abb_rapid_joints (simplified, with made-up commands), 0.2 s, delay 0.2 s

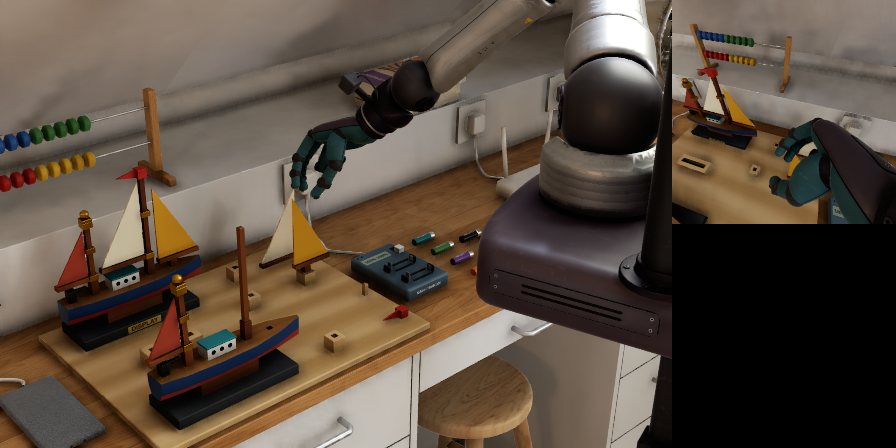R joints 68 67 47 101 64 1 -86, 574 -156 224, 17 50 -85, 94 -33 -1, 26, tips 15 26 124, 24 67 126, 6 67 125, -10 41 66, -21 39 59. Torso joints 861. Base. Camera -260 1064 891, 48 -75 -45, -84 -54 -1
MoveAbsJ [67.7,66.7,46.8,100.7,63.7,1.2,-86.3], v10, fine, tool0;
g_MoveTo 26.2;
Set_thumb [15.0,25.8,124.3];
Set_index [24.0,67.0,125.6];
Set_middle [6.2,67.1,124.7];
Set_ring [-9.6,40.6,66.0];
Set_little [-20.8,38.9,59.3];
Set_torso [861.1];
Set_base [0.0,0.0,0.0];

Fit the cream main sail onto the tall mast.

MoveAbsJ [55.7,74.0,24.6,73.0,57.0,28.9,-71.0], v600, fine, tool0;
g_MoveTo 25.7;
Set_thumb [14.9,26.4,124.5];
Set_index [24.0,66.9,125.8];
Set_middle [6.2,67.6,124.6];
Set_ring [-9.6,40.8,66.2];
Set_little [-21.3,38.9,60.1];
Set_base [0.0,0.2,0.0];
